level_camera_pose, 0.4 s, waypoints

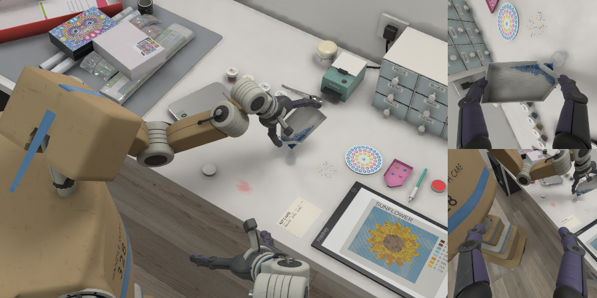R 28 1190 740, -38 63 68, 90 9 42, 126, tips 0 -74 146, 0 74 147. L 205 1395 1238, 57 76 31, -67 65 -36, 125, tips 0 71 147, 0 -70 147. Camera 1501, 1 77 64, 100 -1 0
R507797435462563568590509542126t500500500i500500500 L551849560557576531433565464125t500500500i500500500

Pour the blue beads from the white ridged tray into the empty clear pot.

L550848557565566537438574475110t500485503i500523505
